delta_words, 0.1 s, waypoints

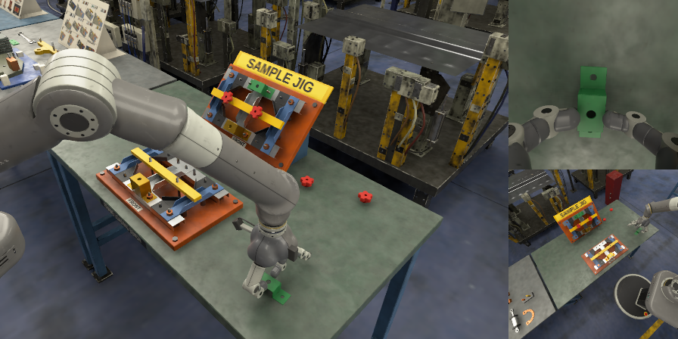R 44 788 607, 0 100 -1, 62 1 79, 25, tips 0 -27 157, 30 123 159, 0 21 159, -30 120 161. Base. Camera 812, 1 60 80, 100 -1 0

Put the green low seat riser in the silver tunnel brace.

R right 0 tipaway 0 close 15t500503499i500495505m500497498r500501498 B500500500
